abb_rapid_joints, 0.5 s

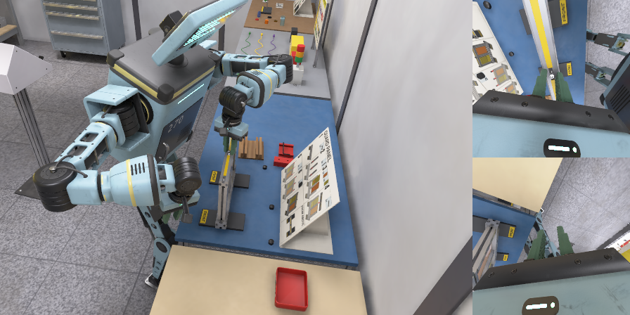R joints 119 79 -97 122 -75 104 74, 318 -384 229, -30 0 -95, -47 -87 14, 24. L joints 119 8 -89 112 101 -89 10, 326 -34 257, 0 0 -100, -100 7 0, 18. Torso joints 466. Base. Camera 775 -950 1043, -33 71 -63, 88 46 6
T_ROB_R: MoveAbsJ [118.9,78.7,-96.9,121.8,-74.5,103.9,74.2], vmax, fine, tool0;
T_ROB_R: g_MoveTo 24.2;
T_ROB_L: MoveAbsJ [119.1,8.5,-88.6,111.8,100.8,-89.0,9.6], vmax, fine, tool0;
T_ROB_L: g_MoveTo 17.7;
Set_torso [465.9];
Set_base [0.0,0.0,0.0];

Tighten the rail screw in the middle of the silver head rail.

T_ROB_R: MoveAbsJ [119.3,78.8,-96.7,121.9,-74.3,104.2,74.3], vmax, fine, tool0;
T_ROB_L: MoveAbsJ [123.9,8.6,-92.2,112.3,103.5,-84.3,73.2], vmax, fine, tool0;
Set_torso [464.3];
Set_base [-0.1,0.2,0.0];
